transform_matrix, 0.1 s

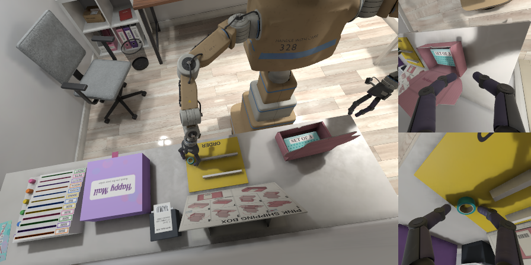R 458 -607 824, 27 -21 -94, 64 76 1, 52, tips 0 -35 146, 0 33 146. L 411 174 951, 25 -49 -83, 9 87 -49, 31, tips 0 24 146, 0 -23 146. Base. Camera 789 -487 1767, -45 -5 -89, 13 98 -12
right matrix: -0.717 0.644 0.266 0.458 0.608 0.765 -0.213 -0.607 -0.340 0.009 -0.940 0.824; gripper: 0.052; thumb: 0.000 -0.035 0.146; index: 0.000 0.033 0.146
left matrix: -0.964 0.095 0.248 0.411 -0.041 0.869 -0.494 0.174 -0.262 -0.486 -0.834 0.951; gripper: 0.031; thumb: 0.000 0.024 0.146; index: 0.000 -0.023 0.146
base: 0.000 0.000 0.000

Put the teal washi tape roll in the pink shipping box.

right matrix: -0.718 0.644 0.262 0.458 0.608 0.765 -0.214 -0.607 -0.338 0.006 -0.941 0.822; gripper: 0.045; thumb: 0.000 -0.030 0.146; index: 0.000 0.028 0.146
left matrix: -0.964 0.095 0.248 0.411 -0.042 0.868 -0.495 0.173 -0.263 -0.487 -0.833 0.951; thumb: 0.000 0.024 0.147
